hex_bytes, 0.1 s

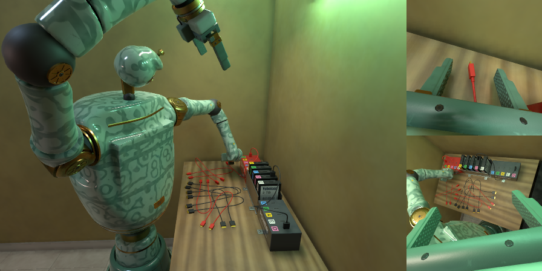R 25 9 628, 39 78 49, 46 29 -84, 110. L 146 650 1337, -7 54 84, 100 -1 9, 65. Base. Camera 700, -1 34 94, 100 2 0

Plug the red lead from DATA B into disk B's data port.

8008008008008008000007FF7FD84D7FD7E5826BF5800800800
